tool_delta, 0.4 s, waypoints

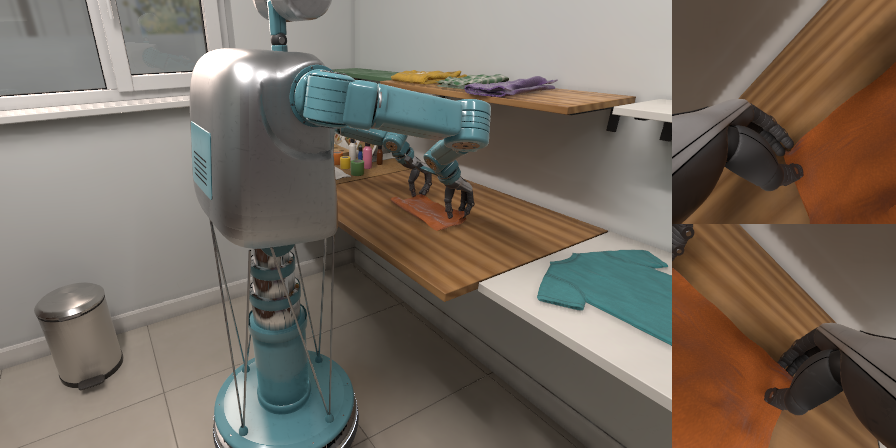R 361 518 1207, -4 100 -2, 89 4 45, 24, tips 15 27 124, 21 67 125, 4 66 125. L 281 520 1406, -3 100 -2, -89 -4 -45, 24, tips 15 -27 124, 21 -67 126, 4 -66 125. Base. Camera 1328, -1 41 91, 100 2 0

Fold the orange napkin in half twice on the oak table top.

R500531502481500500498t500501500i500499500m500499500 L499478501518500500499t500500500i500501500m500501500 B500500500
